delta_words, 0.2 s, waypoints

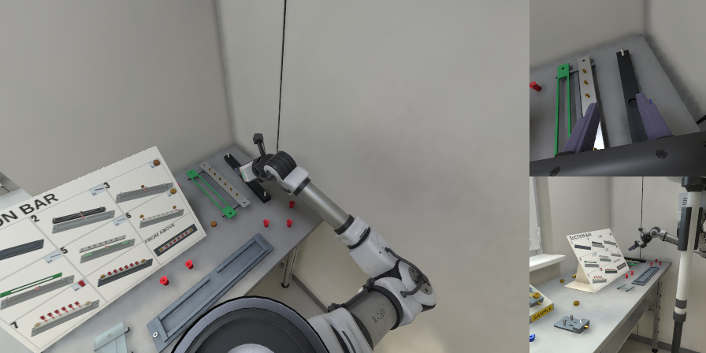R -68 499 529, -48 60 64, 80 1 60, 48. Base. Head -9 46. Camera 598, 0 72 70, 100 0 0

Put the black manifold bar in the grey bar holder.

R right 10 down 14 away 14 cw 1
